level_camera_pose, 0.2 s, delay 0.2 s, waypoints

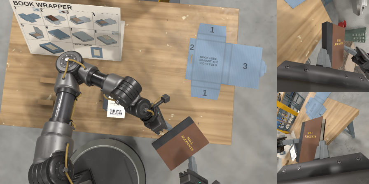R 208 1121 -179, 5 68 73, 74 47 -48, 0. L 117 1121 -50, 60 70 -39, 26 -62 -74, 0. Base. Camera 1270, 0 100 8, 100 0 0
R552780205505568573574547452000 L529780238560570461526438426000 B500500500

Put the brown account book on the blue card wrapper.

R551780206504567574574547453000 L530780237560570461525437426000 B500500486
